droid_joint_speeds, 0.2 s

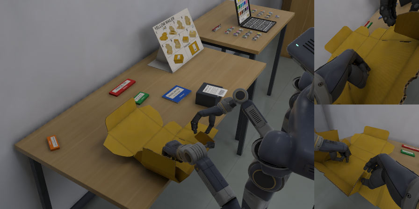R joints 2 11 15 112 45 -90 -11, 453 -129 76, 1 55 -83, 95 26 19, 25, tips 14 27 125, 21 67 125, 4 67 125, -12 68 122, -28 70 109. L joints -3 10 -18 105 8 -61 -6, 499 23 15, 24 -13 -96, -85 45 -27, 0, tips 21 -44 80, 17 -48 124, 6 -44 75, -10 -40 66, -22 -39 59. Torso joints 500. Base. Camera -26 977 1040, 44 -70 -57, -84 -54 1

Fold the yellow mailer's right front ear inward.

[-0.27, 0.09, -0.24, 0.07, -0.46, -0.11, 0.63, 0.76, 0.000, 0.000, 0.000, 0.000, 0.000, 0.000, 0.000, 0.000, 0.000, 0.000, 0.000, 0.000, 0.000, 0.000, 0.000, 0.00, 0.00, 0.00, 0.00, 0.00, 0.00, 0.00, 1.00, 0.000, 0.000, 0.000, -0.003, -0.015, 0.004, 0.000, 0.000, 0.000, 0.000, 0.000, 0.000, 0.000, 0.000, 0.000, 0.000, 0.000, 0.000, 0.00]
